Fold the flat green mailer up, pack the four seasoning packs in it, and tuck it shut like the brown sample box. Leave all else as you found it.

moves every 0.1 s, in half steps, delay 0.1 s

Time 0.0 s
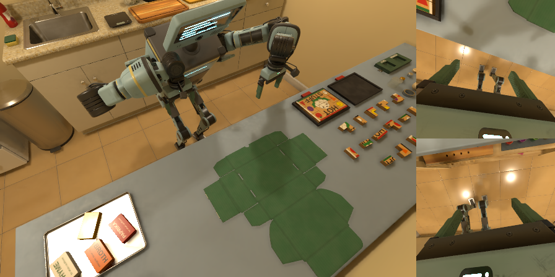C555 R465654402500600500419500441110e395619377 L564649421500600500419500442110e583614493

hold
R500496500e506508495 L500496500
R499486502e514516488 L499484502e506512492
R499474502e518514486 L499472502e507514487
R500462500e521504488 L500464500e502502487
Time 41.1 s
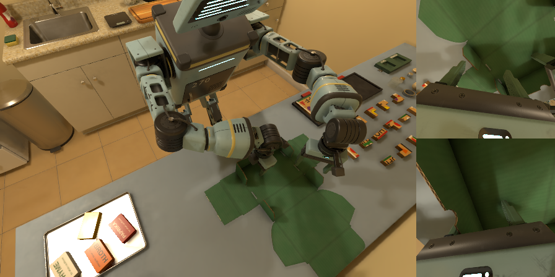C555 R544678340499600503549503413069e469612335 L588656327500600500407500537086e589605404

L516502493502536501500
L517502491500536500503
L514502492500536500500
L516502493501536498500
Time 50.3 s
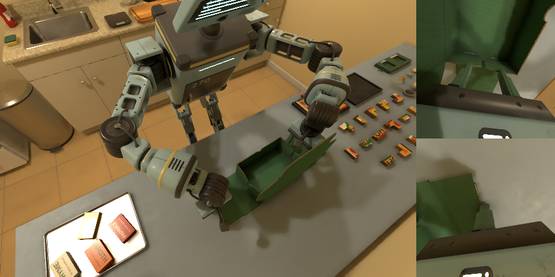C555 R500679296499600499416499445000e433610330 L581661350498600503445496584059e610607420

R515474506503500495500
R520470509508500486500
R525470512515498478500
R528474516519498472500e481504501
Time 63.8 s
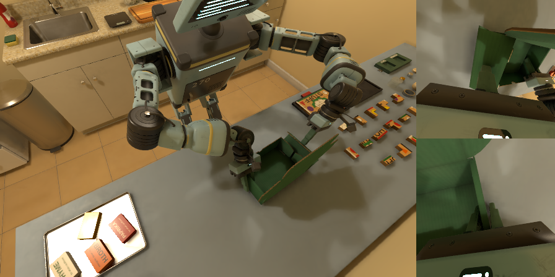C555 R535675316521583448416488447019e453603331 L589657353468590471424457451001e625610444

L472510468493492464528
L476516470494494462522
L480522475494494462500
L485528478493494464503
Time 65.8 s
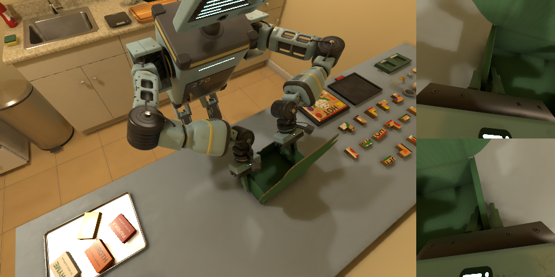C555 R535675316521583448416488447019e453602331 L582672346531582451416499446017e615607427

L510506499
L510510499
L506512497
L506516497
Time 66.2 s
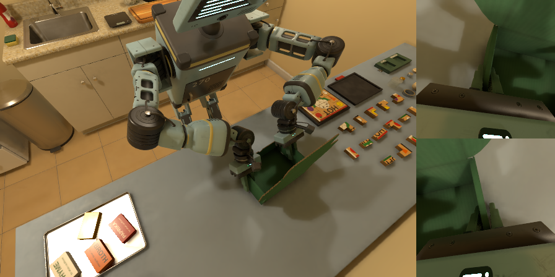C555 R535675316521583448416488447019e453602331 L583672346531582451416499445012e616607427

L506516497503500499496
hold
L505516496
hold
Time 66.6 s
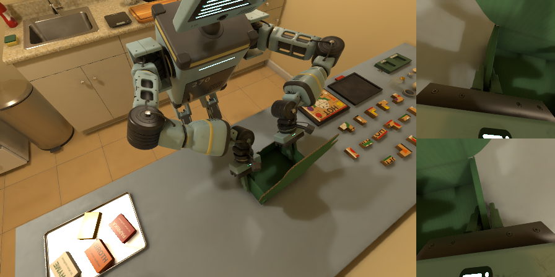C555 R535675316521583448416488447019e453603331 L583673346531581451416499445010e616607428

hold
hold
L508514498506496494509
L512514503510494490500
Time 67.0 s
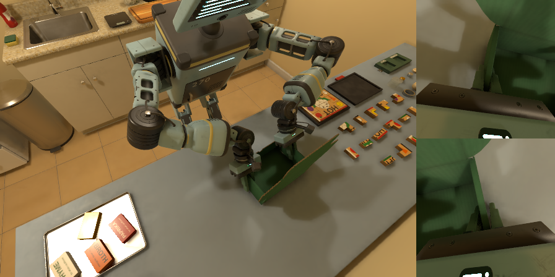C555 R535675316521583448416488447019e453603331 L583673346531581451416499445009e616607428

L514512504512494486500e484490479
L515510502511494485500
L513510501
hold
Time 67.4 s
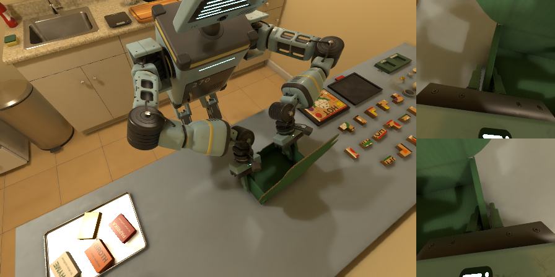C555 R535675316521583448416488447019e453603331 L584673347539582457418510443020e613606424

L512520500
L512530500
L512538503
L512544503
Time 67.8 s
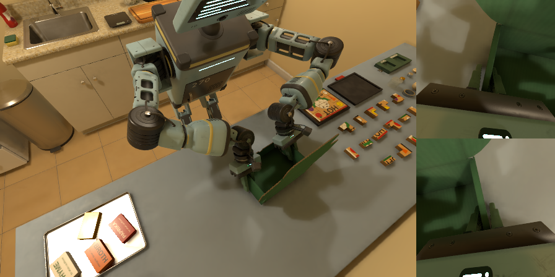C555 R535675315521583448416488447019e453603331 L584674347540581457418510443019e613606424

L512540503
hold
hold
R507506492499498490526 L506508494495502504526
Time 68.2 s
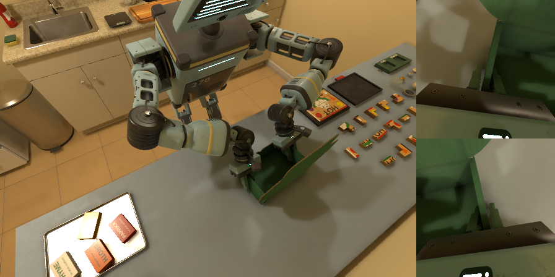C555 R535675315521583448416488447019e453603331 L584675347539582459419510443019e613607423

R512478495508494482500 L498480487490504513500e514488520
R511450497514496487500 L496448491499502518500
R503428506521498500500 L490424501514502520500
R497428512525498512500 L491424511525502521500
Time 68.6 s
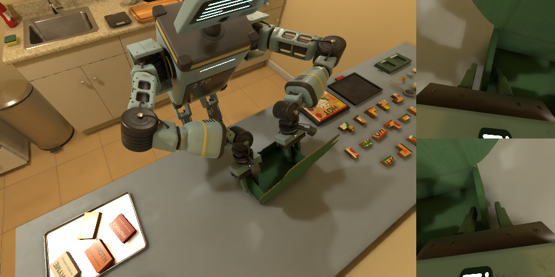C555 R537670315528585456417498445045e448601331 L583670346530585458417501444045e615604427

R494432510529498517500e511460509 L492430509529502521500e497482501
R491436508530500520500e513464510 L495438509528510519500e491466495
R482434508528504519500e511470509 L496446511527520513500
R458436506526508515500e490474506 L498454511519528507500
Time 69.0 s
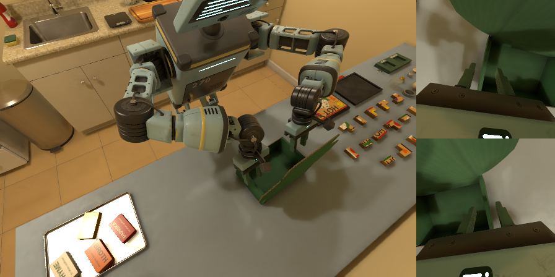C555 R535655317517595475417500444045e449593333 L582654348515596476415500448045e614597427

R433440496521514512507e461476503 L501468510514534504503
R416448489517518510500e442484501 L506478510511536502500
R411454486513518505513e432486502 L505478507507536500504
R409458486513520505500e430486506 L505486507507538500500
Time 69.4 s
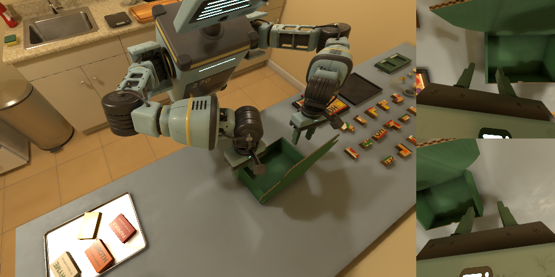C555 R522641317506599490412501452052e442587333 L582645350507599484405502470048e613593428

R410456487512520507507 L506486506507538500500
R419462488510518506500 L506488506505538499500
R433468489509514505505 L506488506504538500504
R462482494505508503500 L505488507504538500500
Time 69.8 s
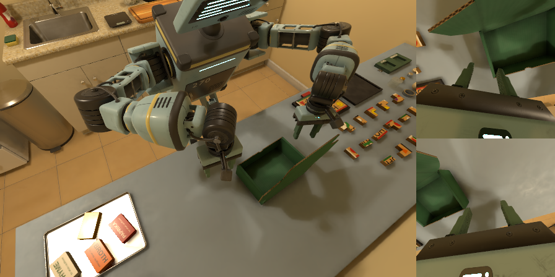C555 R502632314502600498406501465065e427585335 L583642352504599488400504499051e614593428

L506490506503538499500
L506490506504538498500
L506490506505538499503
L503488506505538499500
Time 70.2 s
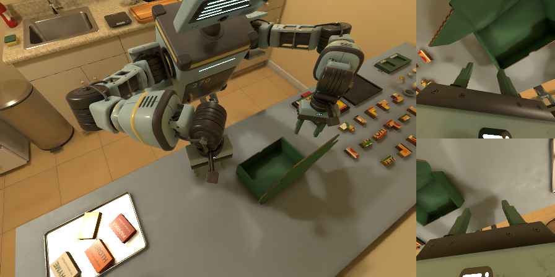C555 R498629313500600500405501469070e424585336 L584639353501599490404504528055e614593429

L503488506504538498500e498494499
L506488506503538499500e499490502
L506488506503538499504
L506488506505538499500
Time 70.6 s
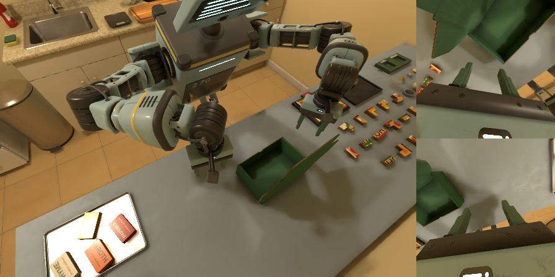C555 R498629313500600500405500469070e424585336 L585636355500600493416504555058e614592430

L506488506505536499500
L505488507503538499500
L505488507503538499504
L505488507505538499500
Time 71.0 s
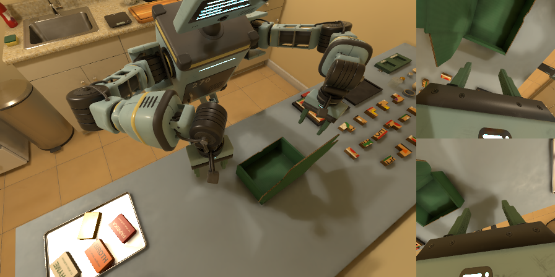C555 R498629313500600500405500469070e424585336 L587633356499600496436503577062e614592430

L506486506505538499504
L506486506503538499500
L505486507503536499500e497488501
L504492505503522499500e497490501
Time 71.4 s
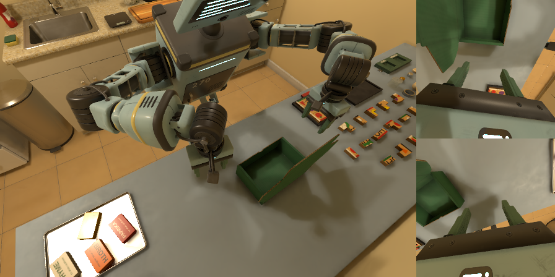C555 R498629313500600500405500469070e424585336 L588630357499600499461501592070e614592429

hold
hold
L500502500
hold
hold
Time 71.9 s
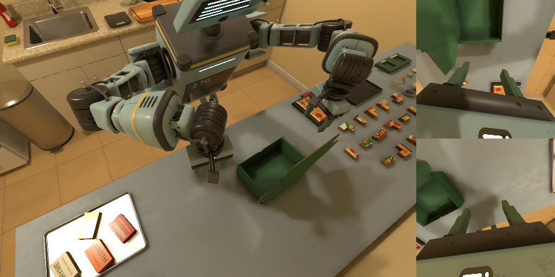C555 R498629313500600500405500469070e424585336 L588629358500600500470500595070e614590429

R499500502 L499500502
L498498503
R499500502
hold
hold
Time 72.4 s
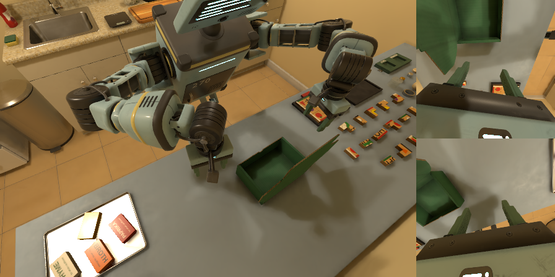C555 R497629314500600500405500469070e424585336 L588629359500600500470500595070e614590430

L500500500
E488499
E462498
E428495
E398493
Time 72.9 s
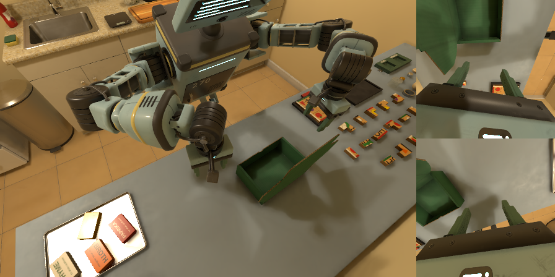C555 R497629314500600500405500469070e424585336 L588629359500600500470500595070e614590430

E382492
E384492
E403494
E437496
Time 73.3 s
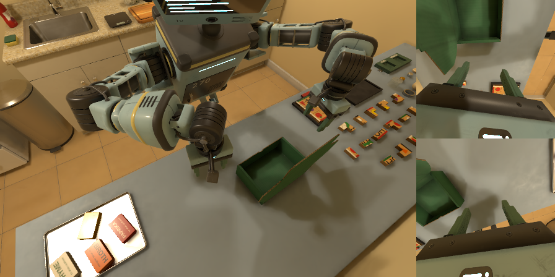C555 R497629314500600500405500469070e424585336 L588629359500600500470500595070e614590430

hold
hold
hold
hold
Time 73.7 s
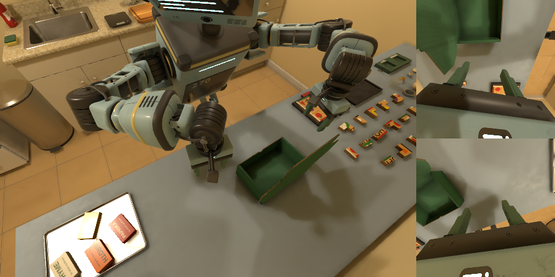C555 R497629314500600500405500469070e424585336 L588629359500600500470500595070e614590430

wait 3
B499497505
B498490516
B498482529
B497476539
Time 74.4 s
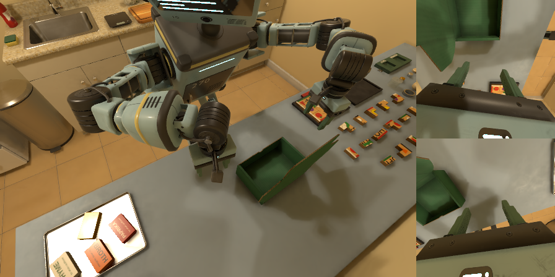C555 R500629314500600500406500466070e425585334 L589629361499600500467500594070e613590432

B497471547
B496468551
B496469551
B497472545
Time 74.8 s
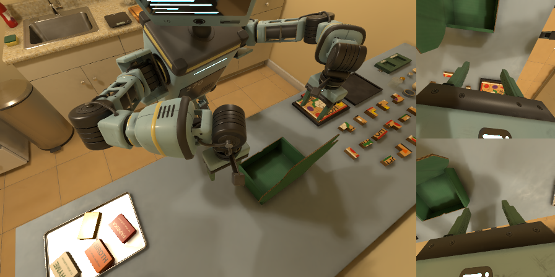C555 R509629311500600501412500452070e431585322 L590629372500600500454500589070e604590444

B498477538
B498484527
B499491515
hold
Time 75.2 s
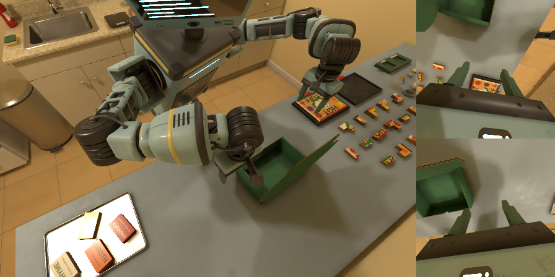C555 R515629310500600501417500444070e438585312 L590629379500600500445500583070e595590454

hold
hold
hold
hold
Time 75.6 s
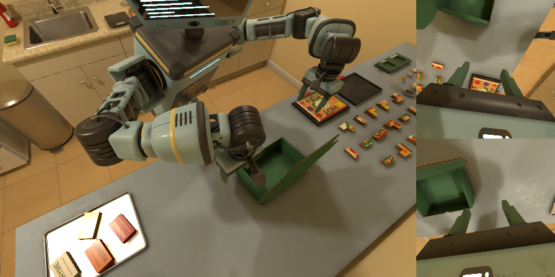C555 R516629311500600500418500443070e439585311 L590629379500600500445500583070e595590455

R465508490500498500500
R431516477500494500500
R410520470500492500500
R404520471500492500500
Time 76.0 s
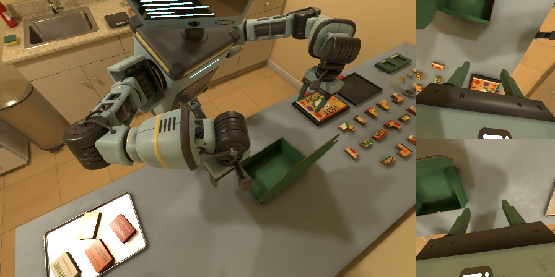C555 R506632307500600500419500441070e432587310 L590629379500600500445500583070e595590455

R404520471500494500500e409522506
R406522470500494500500
R404522469500492502500
R404522469500492502500
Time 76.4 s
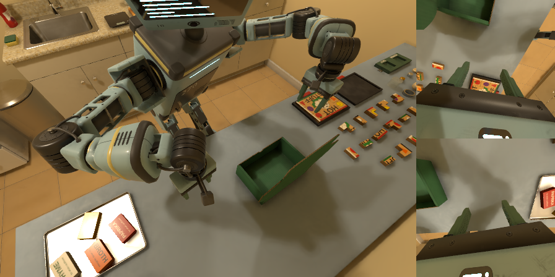C555 R485636301501600500423501437070e411593311 L590629379500600500445500583070e595590455

R404520469500492500500
R402522469500492500500
R404522471500492502500
R406520471500492502500
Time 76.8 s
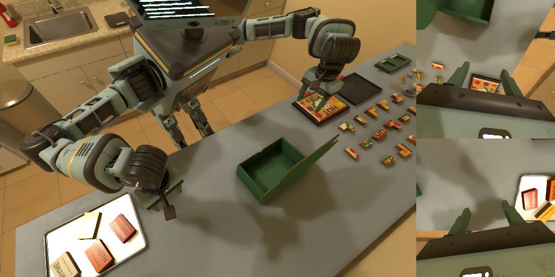C555 R463641294501600500427501432070e393602316 L590629379500600500445500583070e595590455

R406520470500494500500
R404522469500494500500
R404522469500492502500
R404522469500492502500
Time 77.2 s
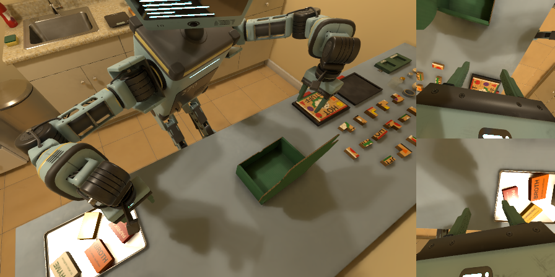C555 R442646287501600500431501428070e379610324 L590629379500600500445500583070e595590455

R406528472500492500500e459530539
R414534474498494500500e467534538
R439546482498496502500
R471552490
